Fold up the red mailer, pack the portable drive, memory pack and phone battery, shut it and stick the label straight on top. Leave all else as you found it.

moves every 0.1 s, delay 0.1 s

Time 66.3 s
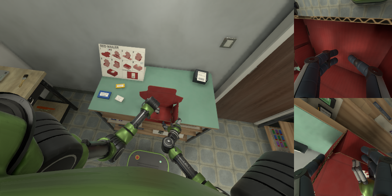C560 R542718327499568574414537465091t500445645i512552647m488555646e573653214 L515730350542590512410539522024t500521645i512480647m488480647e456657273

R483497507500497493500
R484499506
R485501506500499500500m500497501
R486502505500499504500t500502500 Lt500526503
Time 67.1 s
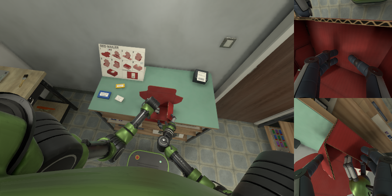C560 R533718329493568573417536458092t500443645i512552647m488552647e572654219 L515730350542590512410539522024t500522646i512480647m488480647e456657273

R501511498500488510500t500507501i500497500m500497500 L497512498t500530502i500496500m500496500
R502509498500491507500t500502500i500504500m500503500 L500504498t500540500i500488500m500487500
L502494498t500545498i500486500m500486500
L504486499t500543497
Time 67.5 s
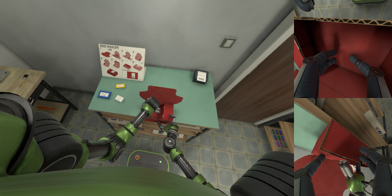C560 R533719328477565573419528449087t500446645i512550647m488550647e572653212 L516729350542590512410539522038t500529646i512474647m488474647e456657273

L505480500499501501500
L509468503498501503500t500516497
Rt500502501 L515455505498501506500t500506499i500498500m500498500
L521453505498500508500t500487502i500503499m500502499
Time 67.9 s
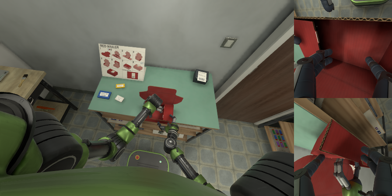C560 R533720327476565572419528448090t500445645i512552647m488553647e572652210 L519720349540591510410537522083t500566643i512466647m488466647e457657272

L528459503498500509500t500487502i500497500m500497500
L539473501500500509500t500483502
L549485499501499509500t500486500
L555494497502499509500t500487500
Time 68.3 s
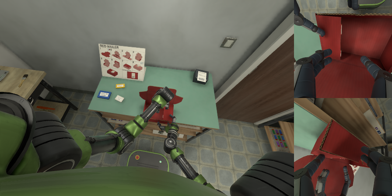C560 R533720328476565572419528448090t500445645i512552647m488553647e572652211 L529707350529595509406527521071t500552645i512464647m488464647e466654280

Rt500502501 L554496496502499508500t500493500i500500499
Rt500503501 L537497497502500506500t500494500i500506499m500505499
L518498498i500500499m500499500
Lt500495500i500502500m500503500
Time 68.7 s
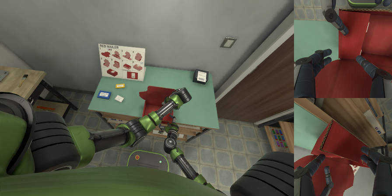C560 R533720327476565572419528449089t500446646i512552647m488553647e571652211 L545706349520597512404517521059t500541645i512465646m488465646e482647286

Lt500498500i500497500m500497500
Rt500502500 Li500498501m500498500
hold
hold
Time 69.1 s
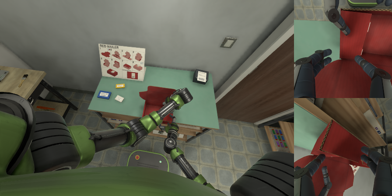C560 R533720327476565572419528448089t500446646i512552647m488553647e572652211 L546706349520597512404517521057t500538645i512464646m488464647e483646287

L499500500
L498501500
hold
Rt500501500
